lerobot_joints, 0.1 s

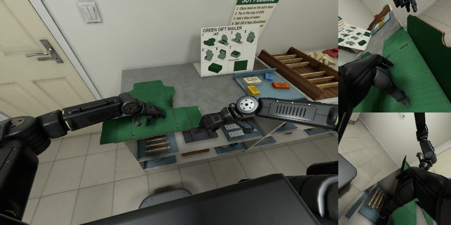R joints 99 84 -124 125 122 -39 -79, 351 -226 51, 13 16 -98, -1 99 16, 61, tips 13 -11 103, 13 88 104, 5 37 63, -8 34 55, -18 33 50. L joints 73 29 -94 96 79 -42 -8, 483 -22 10, 1 -2 -100, -27 96 -2, 62, tips 12 12 103, 13 -88 104, 5 -37 62, -8 -34 56, -18 -33 50. Torso joints 710. Base. Head -12 52. Camera 121 -17 534, 60 -13 -79, -21 -98 0
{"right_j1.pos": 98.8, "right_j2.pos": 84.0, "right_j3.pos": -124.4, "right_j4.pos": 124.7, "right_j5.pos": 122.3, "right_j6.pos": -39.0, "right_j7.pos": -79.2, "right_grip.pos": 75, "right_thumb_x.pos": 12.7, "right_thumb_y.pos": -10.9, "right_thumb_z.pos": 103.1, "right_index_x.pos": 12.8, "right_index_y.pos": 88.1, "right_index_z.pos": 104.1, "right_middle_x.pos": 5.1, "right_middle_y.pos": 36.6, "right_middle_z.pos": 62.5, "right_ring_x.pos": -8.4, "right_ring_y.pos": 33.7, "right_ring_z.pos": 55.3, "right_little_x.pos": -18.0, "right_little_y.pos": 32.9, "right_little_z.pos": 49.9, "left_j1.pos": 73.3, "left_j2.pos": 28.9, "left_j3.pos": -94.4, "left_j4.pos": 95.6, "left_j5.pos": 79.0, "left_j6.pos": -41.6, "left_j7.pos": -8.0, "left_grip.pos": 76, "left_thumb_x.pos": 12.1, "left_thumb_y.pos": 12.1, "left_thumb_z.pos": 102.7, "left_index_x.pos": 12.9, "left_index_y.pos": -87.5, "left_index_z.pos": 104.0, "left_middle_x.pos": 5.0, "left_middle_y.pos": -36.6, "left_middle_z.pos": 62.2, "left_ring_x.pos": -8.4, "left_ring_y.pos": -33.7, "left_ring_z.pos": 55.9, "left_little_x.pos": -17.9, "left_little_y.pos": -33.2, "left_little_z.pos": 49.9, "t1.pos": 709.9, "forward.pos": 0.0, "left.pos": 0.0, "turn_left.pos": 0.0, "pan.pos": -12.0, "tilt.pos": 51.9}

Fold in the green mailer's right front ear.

{"right_j1.pos": 95.6, "right_j2.pos": 77.1, "right_j3.pos": -123.7, "right_j4.pos": 118.7, "right_j5.pos": 125.2, "right_j6.pos": -36.2, "right_j7.pos": -81.4, "right_grip.pos": 75, "right_thumb_x.pos": 12.3, "right_thumb_y.pos": -11.8, "right_thumb_z.pos": 103.2, "right_index_x.pos": 12.7, "right_index_y.pos": 89.4, "right_index_z.pos": 103.4, "right_middle_x.pos": 5.1, "right_middle_y.pos": 36.6, "right_middle_z.pos": 62.8, "right_ring_x.pos": -8.4, "right_ring_y.pos": 33.8, "right_ring_z.pos": 55.2, "right_little_x.pos": -17.2, "right_little_y.pos": 32.9, "right_little_z.pos": 49.8, "left_j1.pos": 72.1, "left_j2.pos": 28.6, "left_j3.pos": -94.8, "left_j4.pos": 94.1, "left_j5.pos": 79.9, "left_j6.pos": -40.8, "left_j7.pos": -10.8, "left_grip.pos": 58, "left_thumb_x.pos": 3.1, "left_thumb_y.pos": -7.7, "left_thumb_z.pos": 105.6, "left_index_x.pos": 16.6, "left_index_y.pos": -75.0, "left_index_z.pos": 107.0, "left_middle_x.pos": 5.5, "left_middle_y.pos": -37.1, "left_middle_z.pos": 63.0, "left_ring_x.pos": -8.3, "left_ring_y.pos": -33.8, "left_ring_z.pos": 56.4, "left_little_x.pos": -17.7, "left_little_y.pos": -33.3, "left_little_z.pos": 49.8, "t1.pos": 709.0, "forward.pos": 0.1, "left.pos": -0.1, "turn_left.pos": 0.0, "pan.pos": -12.0, "tilt.pos": 51.9}
